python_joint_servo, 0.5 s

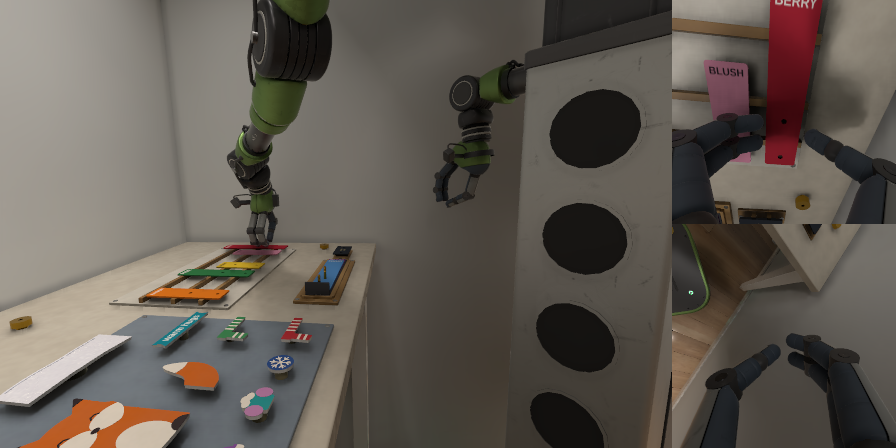R joints 1 -38 124 0 -94 -2, 277 -225 133, 53 0 -85, 85 0 53, 6, tips 0 -13 146, 12 11 147, -12 11 147. L joints -8 21 48 37 -41 120, 600 107 18, 0 0 -100, 70 -71 0, 40, tips 0 29 129, 12 -28 131, -12 -28 131. Torso joints 841. Base. Camera -231 466 218, 80 -57 -17, -58 -81 -3
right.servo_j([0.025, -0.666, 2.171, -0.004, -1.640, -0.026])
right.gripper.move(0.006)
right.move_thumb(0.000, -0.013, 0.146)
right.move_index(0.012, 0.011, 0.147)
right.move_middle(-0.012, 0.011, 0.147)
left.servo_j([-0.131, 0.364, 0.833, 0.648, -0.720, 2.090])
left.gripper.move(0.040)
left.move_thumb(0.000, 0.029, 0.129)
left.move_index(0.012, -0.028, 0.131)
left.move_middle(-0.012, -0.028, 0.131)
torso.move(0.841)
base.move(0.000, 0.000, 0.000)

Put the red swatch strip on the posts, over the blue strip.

right.move_index(0.012, 0.010, 0.146)
right.move_middle(-0.012, 0.010, 0.146)
left.servo_j([-0.131, 0.390, 0.757, 0.684, -0.679, 2.042])
left.gripper.move(0.025)
left.move_thumb(0.000, 0.021, 0.129)
left.move_index(0.012, -0.022, 0.131)
left.move_middle(-0.012, -0.020, 0.131)
